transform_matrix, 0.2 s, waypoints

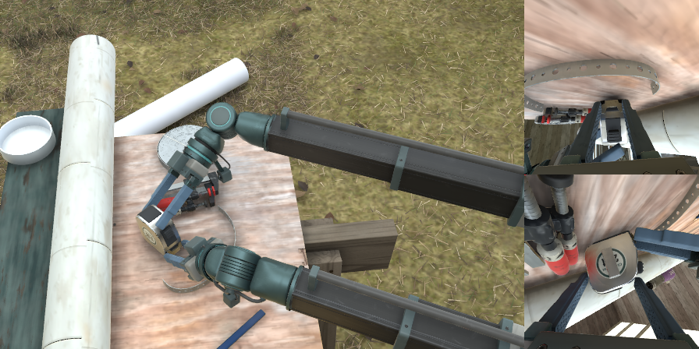R 960 58 69, 30 84 -45, -71 51 49, 76. L 896 94 26, 70 -32 -64, 40 92 -1, 34. Camera 495 651 1070, 23 -59 -77, -93 -36 0
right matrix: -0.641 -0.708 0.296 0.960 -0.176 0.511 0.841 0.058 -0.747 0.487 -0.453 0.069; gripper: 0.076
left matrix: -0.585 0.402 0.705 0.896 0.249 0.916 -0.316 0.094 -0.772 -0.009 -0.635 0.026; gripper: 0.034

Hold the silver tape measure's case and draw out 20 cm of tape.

right matrix: -0.690 -0.676 0.256 0.967 -0.175 0.500 0.848 0.055 -0.702 0.541 -0.463 0.068; gripper: 0.073
left matrix: -0.553 0.402 0.730 0.884 0.239 0.916 -0.323 0.100 -0.798 -0.004 -0.602 0.034; gripper: 0.000
